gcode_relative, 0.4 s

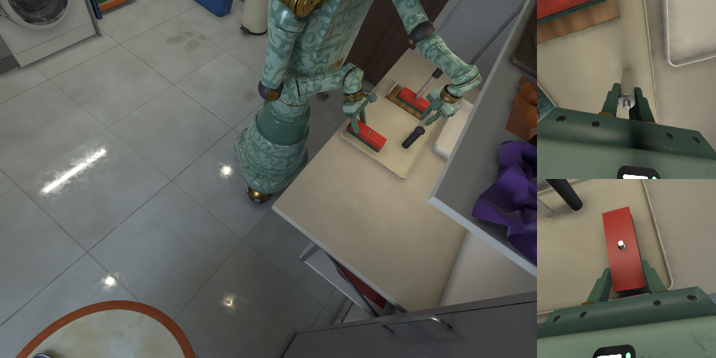R 358 -40 898, 62 6 -78, 10 -99 0, 50. L 528 146 965, 0 0 -100, 93 -36 0, 24. Base. Camera 509 -954 1742, -23 46 -86, 71 68 18

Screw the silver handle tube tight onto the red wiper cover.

T1 G91 G1 X0.0 Y0.0 Z0.0 A0.0 B0.0 C0.0 S40.3
T2 G91 G1 X-1.7 Y-3.0 Z26.3 A0.0 B-0.1 C-0.6 S14.3
